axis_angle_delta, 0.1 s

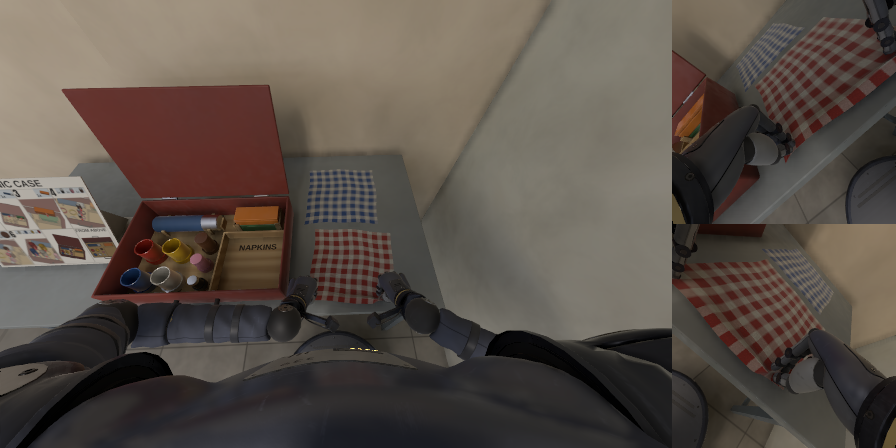R 299 -160 16, 1 0 -100, 98 19 1, 0, tips 15 35 126, 27 48 125, 7 49 126, -10 40 64, -21 39 57. L 300 64 15, 2 -1 -100, -97 23 -2, 0, tips 15 -44 124, 24 -49 125, 6 -47 125, -10 -41 64, -21 -40 58. Base. Head -3 58. Camera 118 -3 727, 53 -3 -85, -5 -100 0

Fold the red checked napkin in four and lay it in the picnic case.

right position: 0.0 -0.1 -0.3; rotation: -0.90 0.41 -0.13 0.2; thumb: 0.5 3.9 -2.0; index: -0.9 -1.6 -0.8; middle: -0.3 -1.9 -1.2; ring: 0.0 0.0 -0.3; little: 0.1 0.0 -0.3
left position: 0.0 0.0 -0.2; rotation: 0.86 0.09 0.50 0.1; thumb: 0.4 -3.3 -1.9; index: -0.6 1.8 -0.9; middle: -0.2 1.6 -1.1; ring: 0.0 0.0 -0.3; little: 0.1 0.0 -0.2
base: 0.0 0.0 0.0
head: 0.0 -0.1
